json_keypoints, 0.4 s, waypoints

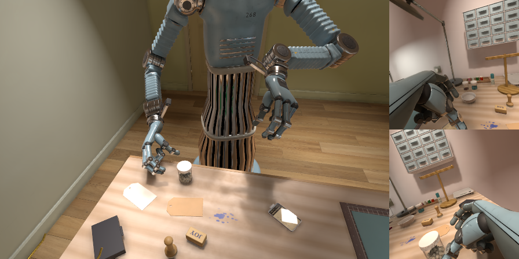R 454 -331 61, 51 69 -52, 81 -58 2, 78, tips 17 42 127, 26 137 127, 7 137 127, -9 62 70, -21 60 62. L 538 -52 220, 16 -49 -86, -99 -2 -17, 65, tips 17 -49 128, 26 -130 128, 7 -130 127, -9 -63 71, -21 -61 62. Camera 1008 -287 591, -80 8 -60, 13 99 -5
{"right": {"points": [393.5, -413.2, 123.6, 414.2, -302.2, 59.9, 494.2, -359.5, 62.1], "thumb": [16.5, 42.1, 127.5], "index": [25.8, 136.8, 127.3], "middle": [7.1, 137.1, 127.3], "ring": [-9.1, 62.4, 70.0], "little": [-20.6, 60.5, 62.4]}, "left": {"points": [518.6, 7.5, 322.2, 495.7, -52.5, 212.4, 579.4, -50.7, 226.8], "thumb": [16.7, -48.6, 127.8], "index": [25.8, -130.2, 127.8], "middle": [6.6, -129.9, 127.3], "ring": [-9.5, -62.7, 71.1], "little": [-20.8, -60.6, 62.5]}}

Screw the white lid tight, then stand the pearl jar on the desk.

{"right": {"points": [379.3, -439.1, 169.3, 396.2, -330.0, 101.1, 476.6, -387.3, 100.8], "thumb": [16.4, 40.8, 127.0], "index": [25.9, 136.9, 127.4], "middle": [7.1, 137.2, 127.4], "ring": [-9.1, 63.4, 71.5], "little": [-20.0, 60.8, 61.5]}, "left": {"points": [519.0, 7.3, 321.0, 495.6, -52.8, 211.0, 580.2, -50.8, 225.5], "thumb": [16.8, -47.9, 127.7], "index": [25.3, -130.2, 127.8], "middle": [6.1, -129.7, 127.3], "ring": [-9.7, -62.6, 70.1], "little": [-20.4, -60.7, 61.9]}}
